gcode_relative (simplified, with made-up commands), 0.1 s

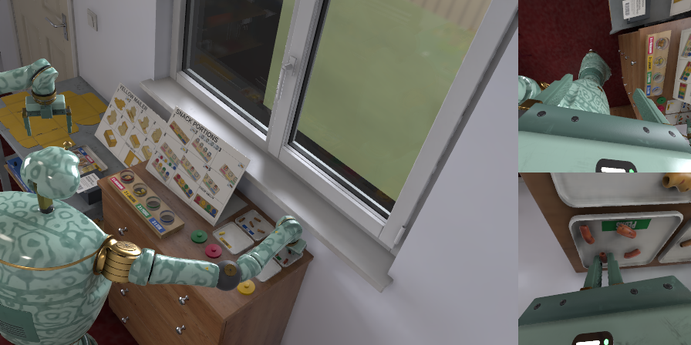R 540 -673 969, 40 -12 -91, 27 96 0, 11. L 339 175 1331, 0 0 -100, 61 -79 0, 110. Base. Camera -742 -743 2404, 74 15 -65, 32 -93 16

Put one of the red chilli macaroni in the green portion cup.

T1 G91 G1 X-3.9 Y1.2 Z9.4 A0.0 B0.0 C0.0 S8.7
